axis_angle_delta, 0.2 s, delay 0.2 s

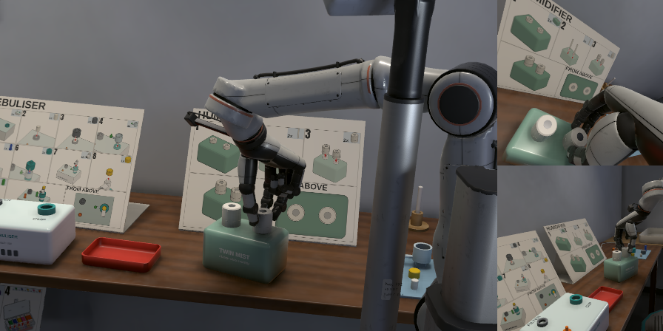R 394 313 137, 0 -1 -100, 78 -62 0, 30, tips 22 39 176, 35 90 178, 9 91 177, -14 57 83, -30 58 75. Camera -992 379 688, 95 -2 -31, -1 -100 5

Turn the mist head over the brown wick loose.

position: 0.0 0.0 0.1; rotation: 0.01 -0.01 1.00 42.8; gripper: 1.5; thumb: 0.3 3.7 -1.3; index: -0.4 -1.9 -0.6; middle: -0.1 -1.6 -0.7; ring: 0.0 0.2 -0.3; little: 0.0 0.1 -0.2
